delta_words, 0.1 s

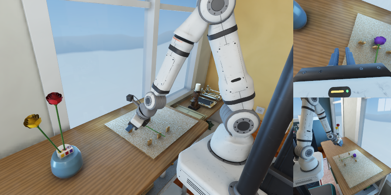R -62 482 672, -48 82 32, 35 -15 92, 18. Camera 616, 2 43 90, 100 -4 0

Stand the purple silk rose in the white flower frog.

R right 38 down 6 away 30 tipnear 7 cw 4 tipright 5
